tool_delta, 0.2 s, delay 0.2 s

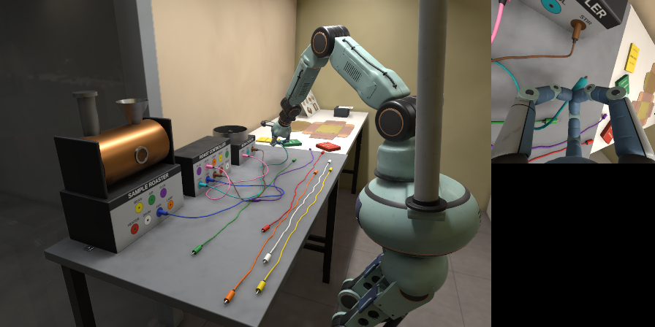R 142 446 1534, -20 81 55, 59 -35 73, 1, tips 0 -9 133, 6 3 130, -7 6 133. Base. Camera 534, 0 34 94, 100 1 0

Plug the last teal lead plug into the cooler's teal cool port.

R514455515520513474499t500507495i497498498m507494494 B500500500
